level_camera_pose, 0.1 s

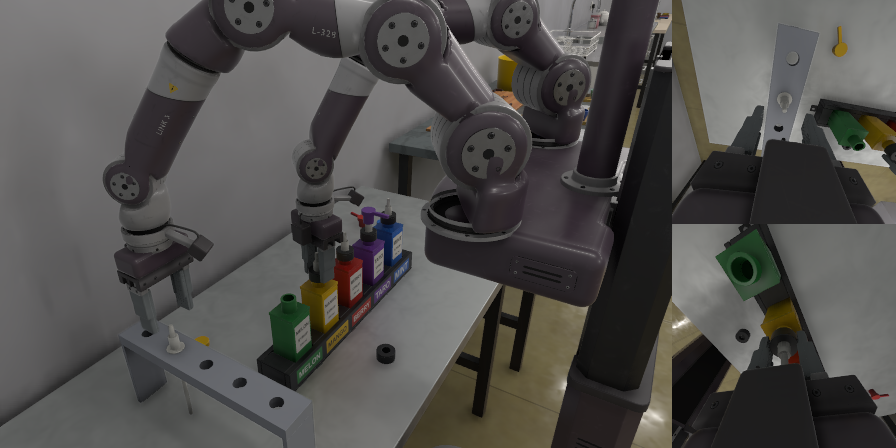R -48 516 796, 0 100 0, -67 0 74, 37. L -272 457 599, 0 100 0, 55 0 83, 56. Base. Camera 688, -1 46 89, 100 3 0
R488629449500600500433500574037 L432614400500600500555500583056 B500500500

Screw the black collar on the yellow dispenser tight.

R488629449501600500476500597000
